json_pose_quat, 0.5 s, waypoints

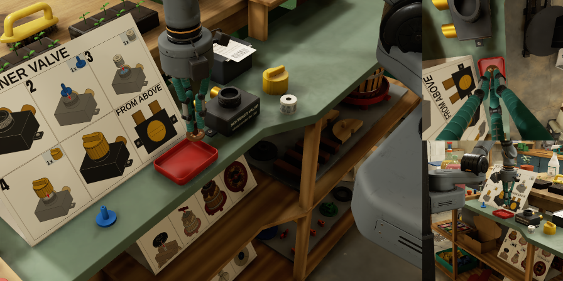R 552 75 96, -1 0 -100, -81 -58 0, 10. Base. Camera -39 615 712, 55 -54 -64, -74 -67 -6
{"arm": {"position": [0.552, 0.075, 0.096], "rotation": [0.001, 0.890, -0.456, -0.003], "gripper": 0.010}, "base": [0.000, 0.000, 0.000]}

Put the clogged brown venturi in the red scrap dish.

{"arm": {"position": [0.544, 0.110, 0.073], "gripper": 0.000}}
